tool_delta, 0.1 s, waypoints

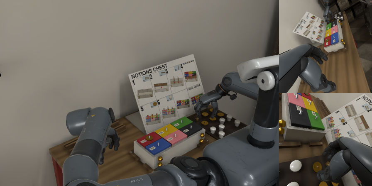R 322 871 1291, 0 100 0, -99 0 13, 43, tips 17 17 124, 26 76 125, 6 76 125, -13 40 66. L -112 727 845, 0 100 1, -43 0 -90, 66, tips 17 -6 124, 27 -88 125, 6 -88 125, -13 -40 67. Base. Camera 936, 0 50 87, 100 0 0

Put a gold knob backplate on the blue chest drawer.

R501499511t500500500i500500500m500500500r500500500 L500500500500500500501t500500500i501499500r500500500 B500500500
